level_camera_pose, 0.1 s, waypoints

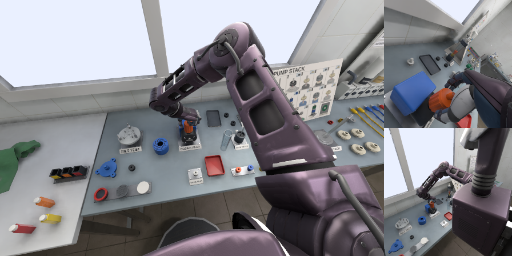R -14 482 397, 0 100 0, 94 0 33, 48, tips 13 9 104, 20 69 105, 6 70 105, -8 34 56, -18 33 50. Base. Head -18 52. Camera 618, 0 79 61, 100 0 0
R496620349500600500594500533048t500500500i500500500m500500500r500500500l500500500 B500500500 E500500

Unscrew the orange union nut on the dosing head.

R496620349500600500600500508049 E504497
